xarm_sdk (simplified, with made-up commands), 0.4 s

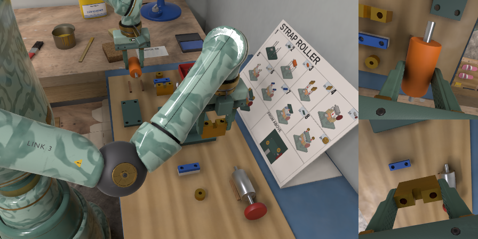R 537 -157 185, 0 0 -100, 100 0 0, 58. L 395 250 104, 0 0 -100, -100 1 0, 39. Base. Camera 330 -609 686, 19 69 -70, 97 -23 3
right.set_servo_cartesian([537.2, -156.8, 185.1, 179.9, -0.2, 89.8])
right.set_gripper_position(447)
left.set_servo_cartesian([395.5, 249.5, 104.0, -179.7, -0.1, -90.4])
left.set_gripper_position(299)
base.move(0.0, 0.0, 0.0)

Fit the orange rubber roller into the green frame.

right.set_servo_cartesian([537.2, -156.9, 185.9, 179.9, -0.2, 89.8])
right.set_gripper_position(355)
left.set_servo_cartesian([430.3, 190.7, 164.4, -179.9, 0.0, -90.5])
left.set_gripper_position(216)
base.move(0.0, -0.1, 0.0)
